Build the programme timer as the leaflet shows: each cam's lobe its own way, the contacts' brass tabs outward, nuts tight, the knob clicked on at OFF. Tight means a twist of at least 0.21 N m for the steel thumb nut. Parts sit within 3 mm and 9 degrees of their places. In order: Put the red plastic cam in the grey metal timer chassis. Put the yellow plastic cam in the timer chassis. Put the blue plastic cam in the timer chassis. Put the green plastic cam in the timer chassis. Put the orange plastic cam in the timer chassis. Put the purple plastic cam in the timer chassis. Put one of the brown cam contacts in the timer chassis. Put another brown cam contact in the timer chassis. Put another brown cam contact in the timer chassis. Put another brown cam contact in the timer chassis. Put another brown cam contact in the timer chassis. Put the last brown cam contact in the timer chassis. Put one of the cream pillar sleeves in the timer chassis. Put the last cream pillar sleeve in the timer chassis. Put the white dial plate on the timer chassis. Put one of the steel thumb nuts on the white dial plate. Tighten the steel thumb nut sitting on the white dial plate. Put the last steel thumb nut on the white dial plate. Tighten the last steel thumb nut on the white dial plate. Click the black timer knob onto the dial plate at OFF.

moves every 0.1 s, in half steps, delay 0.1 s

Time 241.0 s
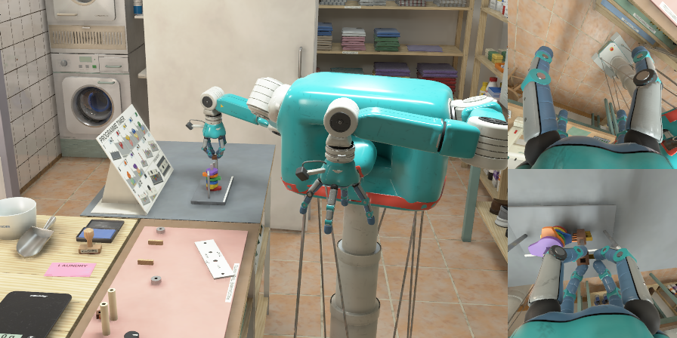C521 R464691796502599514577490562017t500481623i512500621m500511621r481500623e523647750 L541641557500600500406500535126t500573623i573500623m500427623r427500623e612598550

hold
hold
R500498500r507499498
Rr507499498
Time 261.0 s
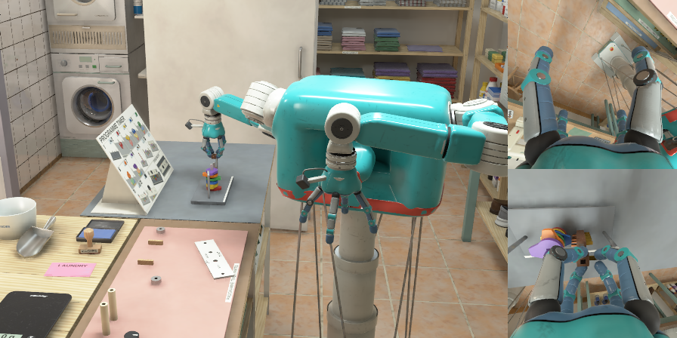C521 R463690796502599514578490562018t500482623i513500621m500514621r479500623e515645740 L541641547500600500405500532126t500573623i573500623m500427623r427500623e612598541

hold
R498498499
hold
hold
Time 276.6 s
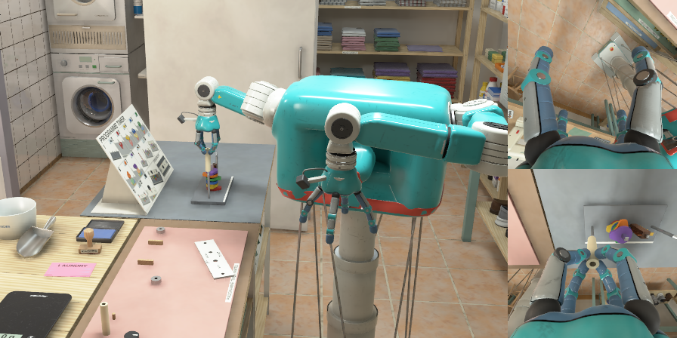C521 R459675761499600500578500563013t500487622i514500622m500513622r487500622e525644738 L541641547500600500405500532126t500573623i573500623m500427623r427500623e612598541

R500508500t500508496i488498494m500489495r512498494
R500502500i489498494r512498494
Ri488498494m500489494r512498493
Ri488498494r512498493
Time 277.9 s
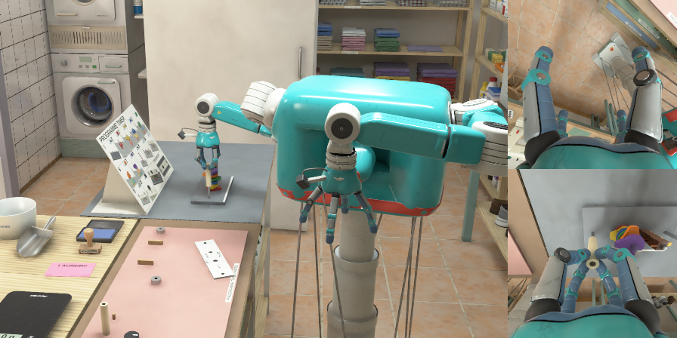C521 R459692761500600500578500563013t500487622i514500622m500513622r487500622e525652734 L541641547500600500405500532126t500573623i573500623m500427623r427500623e612598541

R498530499i489498494r510498494e498514490
R498510499t500508496i488498494m500489494r512498494
Rt500509496i488498494m500488494r513498494
Rt500509495i487498493m500487493r513498493
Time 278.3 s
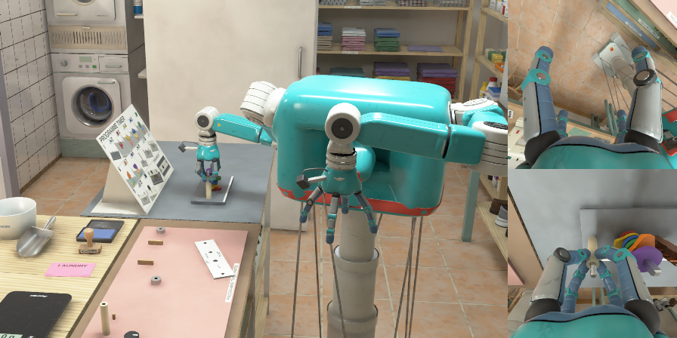C521 R459701761500600500578500563013t500487622i513500622m500513622r487500622e525655731 L541641547500600500405500532126t500573623i573500623m500427623r427500623e612598541

Ri487498493r513498493
Rt500504498i493499497m500493497r507499497
Rt500499500i499500500m500499500r499500500
Rt500498500i501500500m500501500r498500500
Rt500497500i503500500m500503500r497500500
Rt500497500i504500500m500504500r497500500
Rt500493500i508500500m500507500r492500500
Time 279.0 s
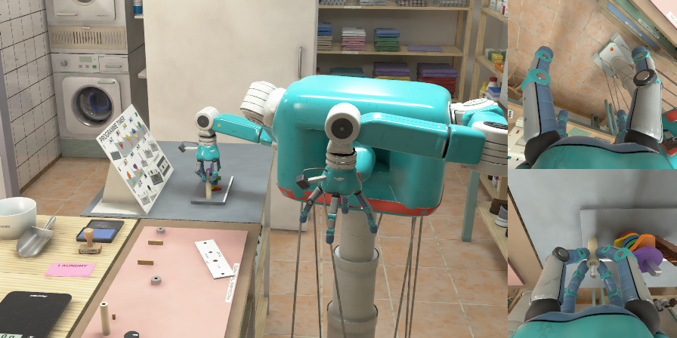C521 R459701761500600500578500563017t500485622i515500622m500515623r485500623e525655731 L541641547500600500405500532126t500573623i573500623m500427623r427500623e612598541

Rt500493500m500507500
R502498501r494500500
Rt500497501i503500501
hold
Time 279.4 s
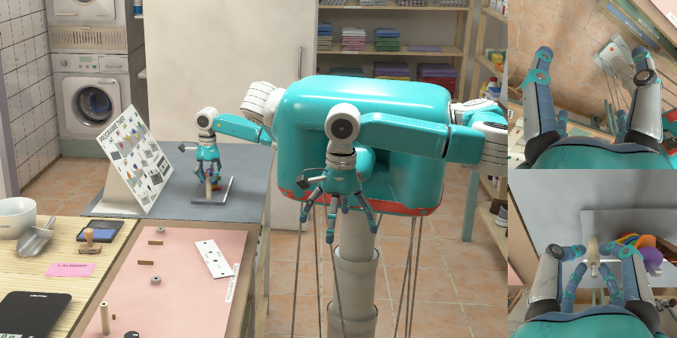C521 R459701761500600500578500563031t500478622i522500622m500522623r478500623e525655731 L541641547500600500405500532126t500573623i573500623m500427623r427500623e612598541

R500480500
R502452501
R494434482
R485434447r499500500
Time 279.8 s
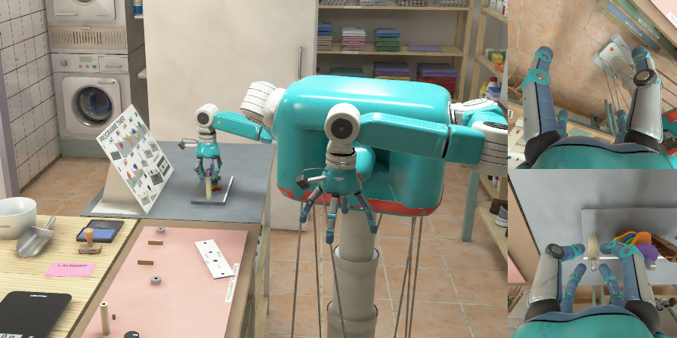C521 R459697761500600500578500563033t500477623i524500623m500523623r477500623e525653732 L541641547500600500405500532126t500573623i573500623m500427623r427500623e612598541

R475452415t500498500i502500500m500502500r497500500e486510498
R467476390e474530488
R465492378t500498500e468532488
R465498375497500500500e464518499
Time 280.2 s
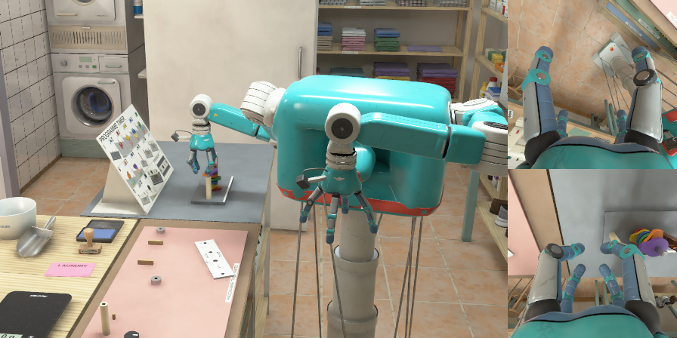C521 R454687744500600501578500563036t500475623i525500623m500525623r475500623e523655732 L541641547500600500405500532126t500573623i573500623m500427623r427500623e612598541

R465500375e458504509
R465500375e444494516
R465500375e431482522
R468500375e415480519
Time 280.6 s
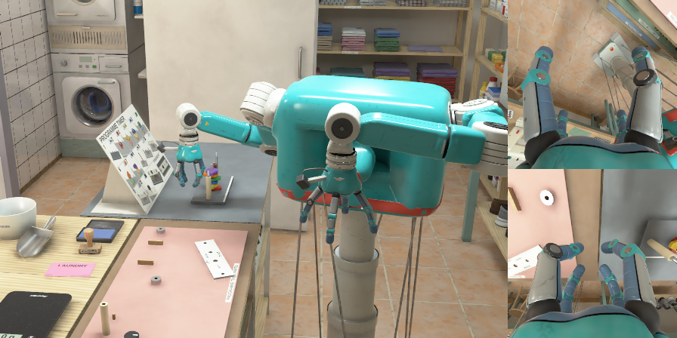C521 R447687720500600500577500563038t500474623i526500623m500525623r474500623e513656733 L541641547500600500405500532126t500573623i573500623m500427623r427500623e612598541

R469500376e399486511
R469500376497500500500e383478505
R469500376e372474493
R469500376e362464477
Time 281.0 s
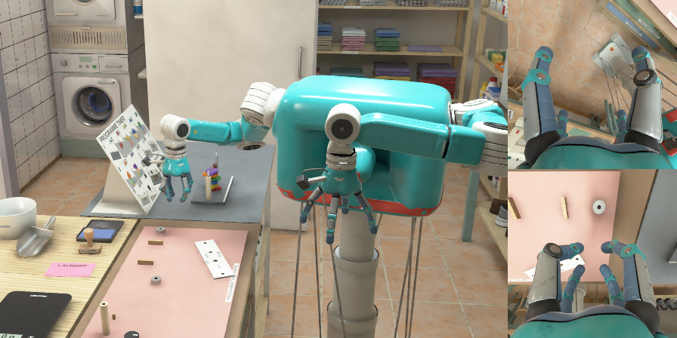C521 R439688689500600501577500564038t500474623i526500623m500525623r474500623e491652736 L541641547500600500405500532126t500573623i573500623m500427623r427500623e612598541

R472500376e361464460
R472500376498502499500e363466441
R472500376e369462425
R471500377e386478408
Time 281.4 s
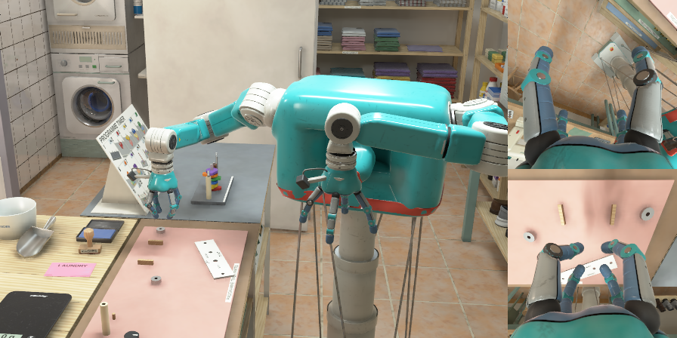C521 R432689661500600501577500563038t500474623i526500623m500525623r474500623e460645727 L541641547500600500405500532126t500573623i573500623m500427623r427500623e612598541

R472500376
R470498375
R470498375
R470498375e453518376
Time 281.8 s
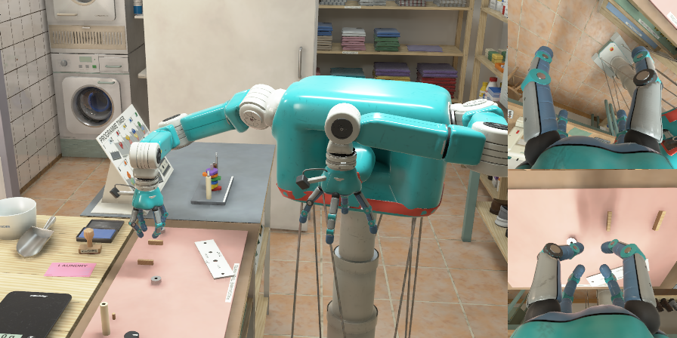C521 R426690634500600501578500563038t500474623i526500623m500525623r474500623e439643704 L541641547500600500405500532126t500573623i573500623m500427623r427500623e612598541

R470498375e465516375
R473498374e469500376
R472496373
R469496373
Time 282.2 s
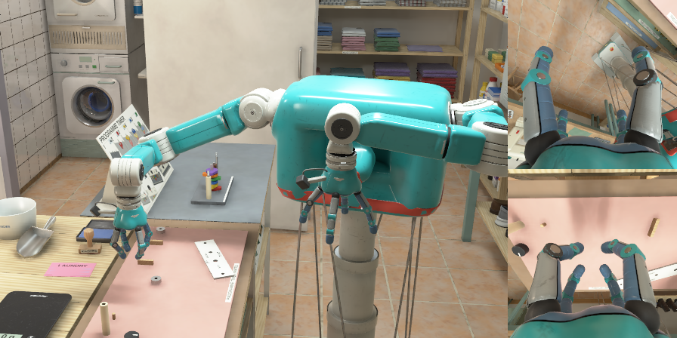C521 R420690606500600501578499563038t500474623i526500623m500525623r474500623e430645677 L541641547500600500405500532126t500573623i573500623m500427623r427500623e612598541

R470498375
R472498376
R476500393497498503500
R482504419
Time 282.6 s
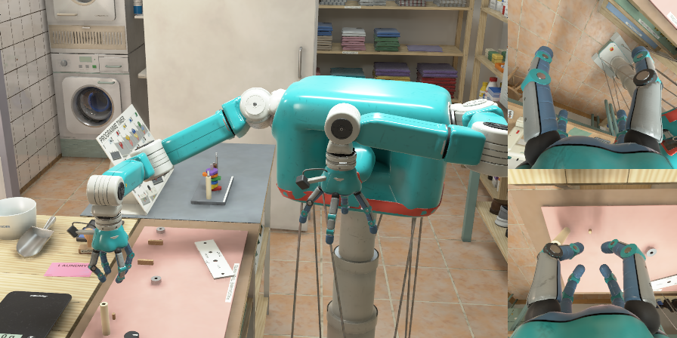C521 R413691579501600501578499563038t500474623i526500623m500525623r474500623e431644648 L541641547500600500405500532126t500573623i573500623m500427623r427500623e612598541

R489504451
R496502480
R500502497
hold
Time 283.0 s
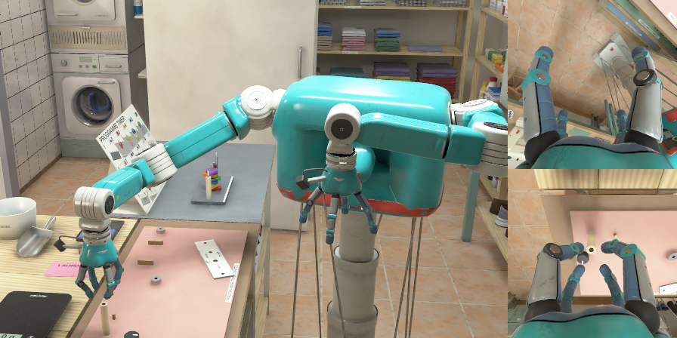C521 R410692566500600500577500563038t500474623i526500623m500525623r474500623e434642635 L541641547500600500405500532126t500573623i573500623m500427623r427500623e612598541

hold
hold
hold
hold
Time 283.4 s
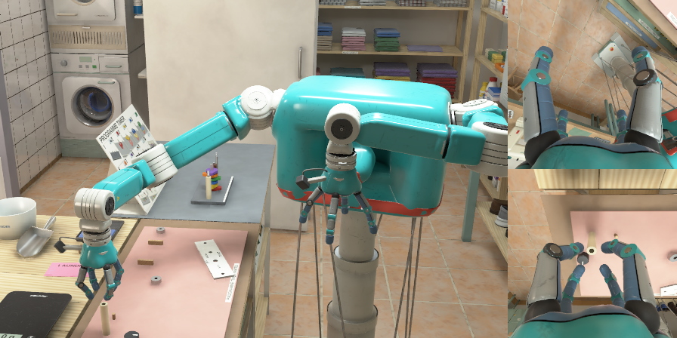C521 R410693566500600500577500563038t500474623i526500623m500525623r474500623e434643635 L541641547500600500405500532126t500573623i573500623m500427623r427500623e612598541

hold
hold
R502496504
hold
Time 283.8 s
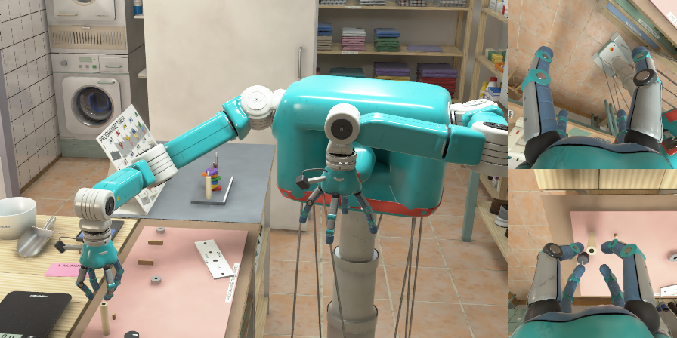C521 R410693567500600500577500563038t500474623i526500623m500525623r474500623e434643635 L541641547500600500405500532126t500573623i573500623m500427623r427500623e612598541

hold
hold
Re508512497
Re516524490
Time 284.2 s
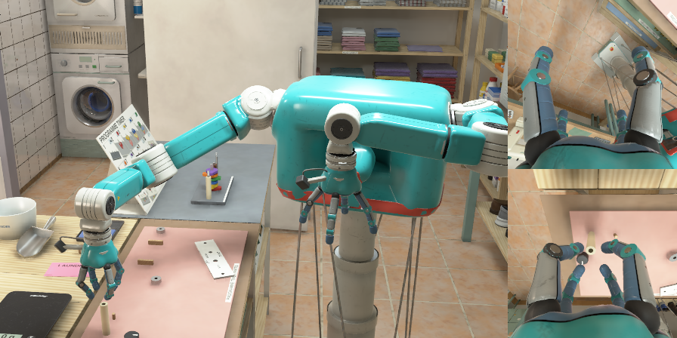C521 R410693567500600500577500563038t500474623i526500623m500525623r474500623e434643636 L541641547500600500405500532126t500573623i573500623m500427623r427500623e612598541

R500496500e522530487
Re523530485
R500496503e526530485
R500494503e527528484
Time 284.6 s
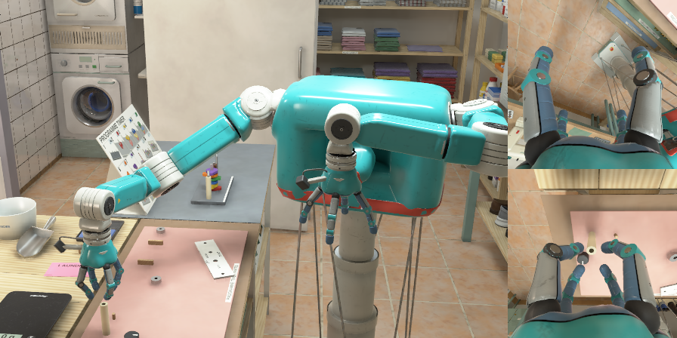C521 R411693567500600500577500563038t500474623i526500623m500525623r474500623e438649633 L541641547500600500405500532126t500573623i573500623m500427623r427500623e612598541

Re524522484
hold
R499496502
hold
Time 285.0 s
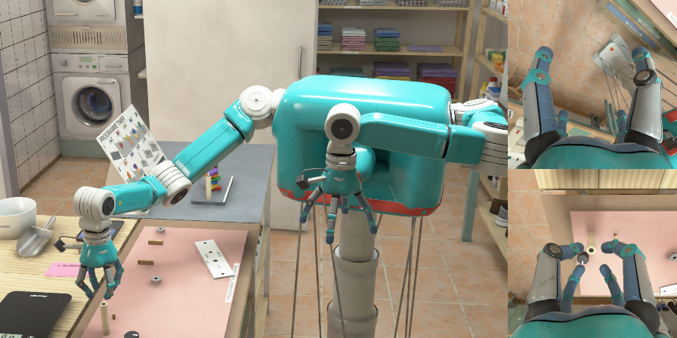C521 R411693567500600500577500564038t500474623i526500623m500525623r474500623e443653630 L541641547500600500405500532126t500573623i573500623m500427623r427500623e612598541

hold
hold
R506522500
R507546498e498506511
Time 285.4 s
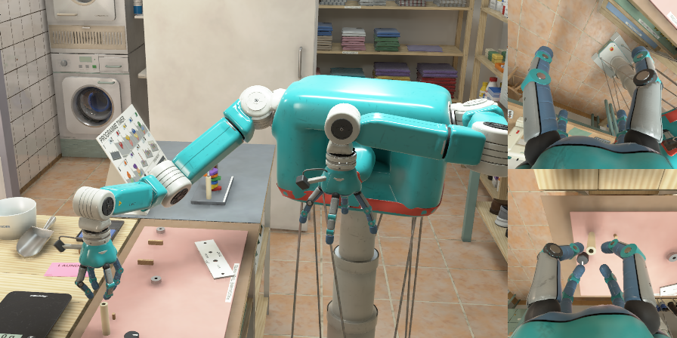C521 R410693567500600500577500564038t500474623i526500623m500525623r474500623e442653630 L541641547500600500405500532126t500573623i573500623m500427623r427500623e612598541

R506546500e491498513
R502530501e491494511
R502516501e493494508
Rt500505500i495500500m500496500r503500500e495496506
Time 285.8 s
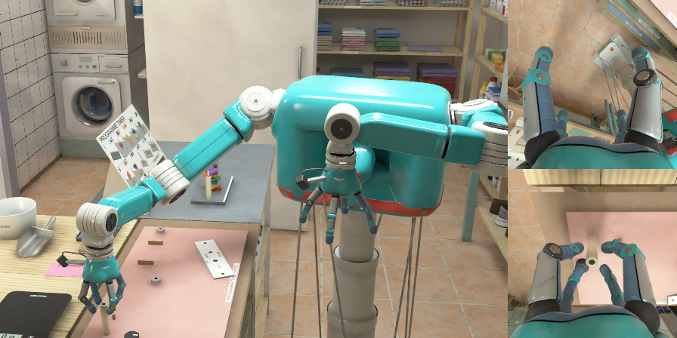C521 R411703566500600500577500563038t500474623i526500623m500525623r474500623e441653632 L541641547500600500405500532126t500573623i573500623m500427623r427500623e612598541

Rt500512500i488500500m500489500r511500500
Rt500511500m500489500
Rt500506499i494500499m500495500r507500500
Rt500502500i496500499m500496500r505500500
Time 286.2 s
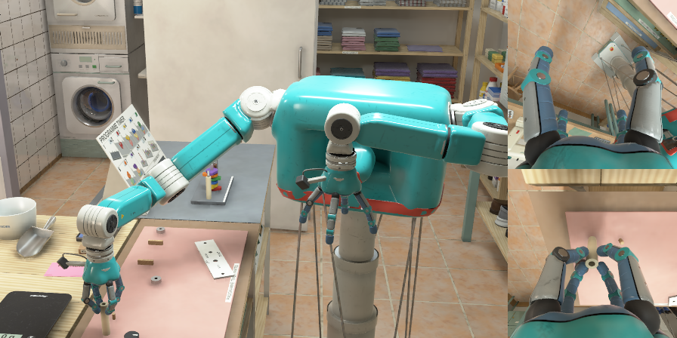C521 R411703566500600500577500563019t500485623i517500624m500517623r482500623e441653633 L541641547500600500405500532126t500573623i573500623m500427623r427500623e612598541

Rt500504498i494500497m500495498r504500498
Rt500501500i499500500m500498500r502500500
Rt500504498i494500497m500494497r506500497
Rt500508496i489500494m500488494r512500494
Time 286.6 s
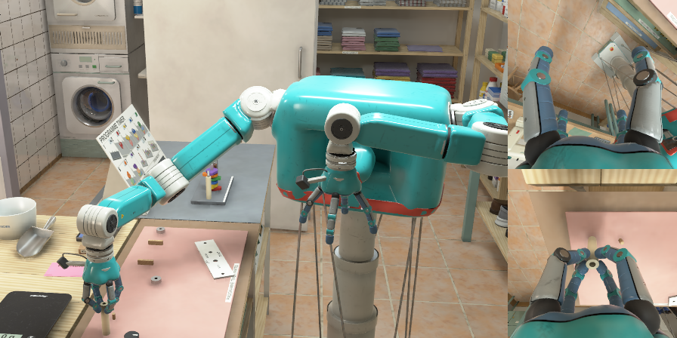C521 R411703566500600500577500563015t500486623i514500623m500515623r485500623e441653633 L541641547500600500405500532126t500573623i573500623m500427623r427500623e612598541

R502494501t500510495i485500492m500484492r515500492
R502488501i487500493m500486493r513500493
R500466503
R500440503t500508496i488500494m500488494r512500494
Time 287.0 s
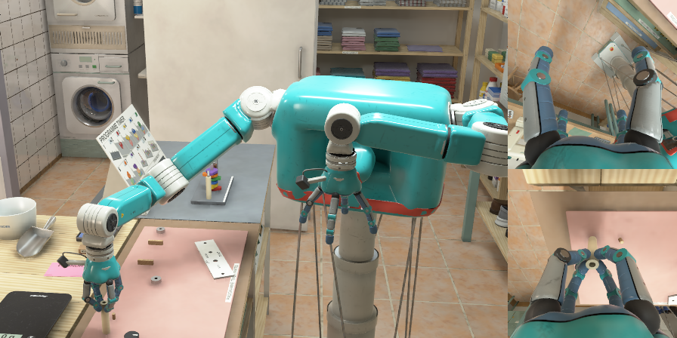C521 R411702566500600500577500563012t500487622i513500622m500513622r487500622e441652633 L541641547500600500405500532126t500573623i573500623m500427623r427500623e612598541

R502410501i489500494e475460508
R503392503t500507496i489500495m500489494r511500495e464438508
R502402504e468440507
R502430504e476452503
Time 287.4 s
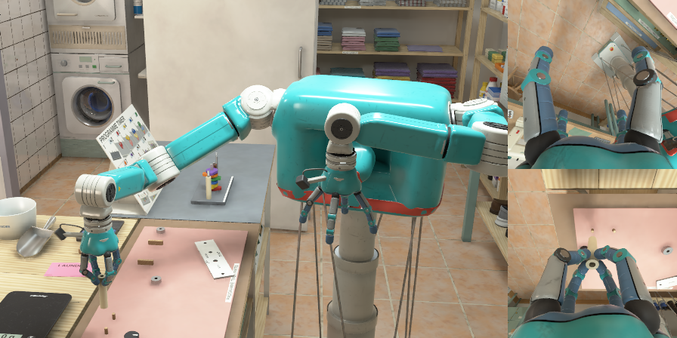C521 R411682566499600500577501563013t500487622i513500622m500513622r487500622e435644634 L541641547500600500405500532126t500573623i573500623m500427623r427500623e612598541

R500462503e487472502
hold
hold
hold
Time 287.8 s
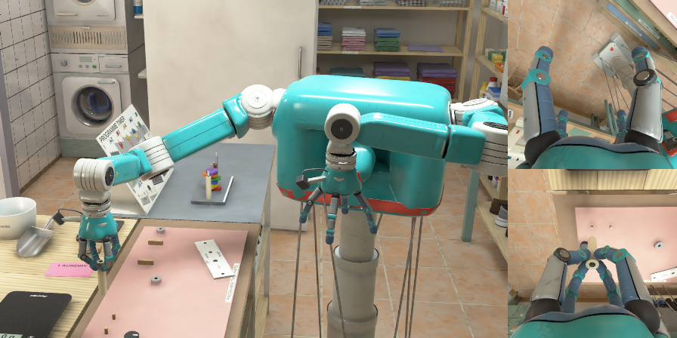C521 R411676567500600500577500563013t500487622i513500622m500513622r487500622e432637635 L541641547500600500405500532126t500573623i573500623m500427623r427500623e612598541

R502496501 B499500499
B491500491
B476500477
B462501462
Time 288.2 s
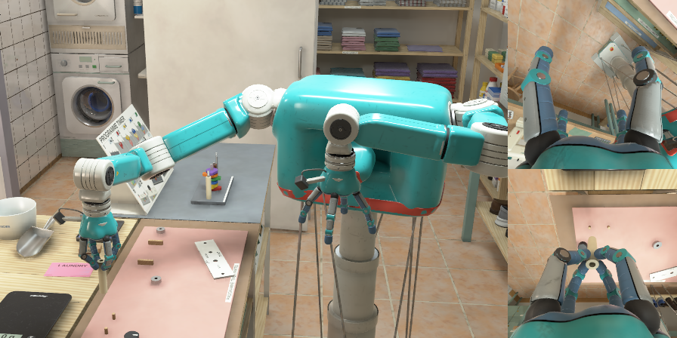C521 R411676570500600500578500562013t500487622i513500622m500513622r487500622e433637637 L540641548500600500406500534126t500573623i573500623m500427623r427500623e611598542

R503490518 B454500452
L502492513 B451499449
B454498447
B465498450
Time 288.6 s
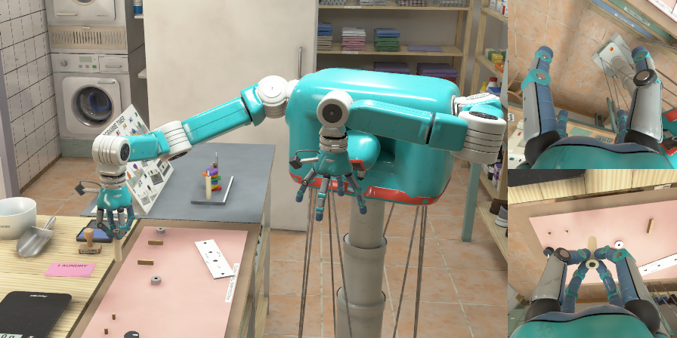C521 R413675608500600499584501554013t500487622i513500622m500513622r487500622e440637668 L539640573500600499410500543126t500573623i573500623m500427623r427500623e609598555

B481498462
hold
R498500493 L498500493
R501500493 L502500494
